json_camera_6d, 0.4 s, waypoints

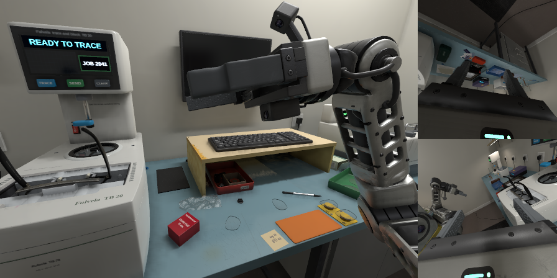R -12 -49 194, -97 21 -12, -14 -8 99, 110. L -447 140 -94, -46 71 54, -73 4 -68, 76. Base. Head -20 17. Camera 385, 0 -96 -29
{"right": {"position": [-0.012, -0.049, 0.194], "rotation": [-0.196, -0.974, -0.109, -0.140, -0.082, 0.987], "gripper": 0.110}, "left": {"position": [-0.447, 0.140, -0.094], "rotation": [0.505, 0.706, -0.496, -0.730, 0.042, -0.682], "gripper": 0.076}, "base": [0.000, 0.000, 0.000], "head": [-0.348, 0.298]}

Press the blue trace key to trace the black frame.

{"right": {"position": [-0.012, -0.049, 0.194], "rotation": [-0.196, -0.974, -0.109, -0.139, -0.082, 0.987], "gripper": 0.110}, "left": {"position": [-0.487, 0.133, -0.002], "rotation": [0.662, 0.749, -0.023, -0.594, 0.507, -0.625], "gripper": 0.062}, "base": [0.000, 0.000, 0.000], "head": [-0.347, 0.298]}
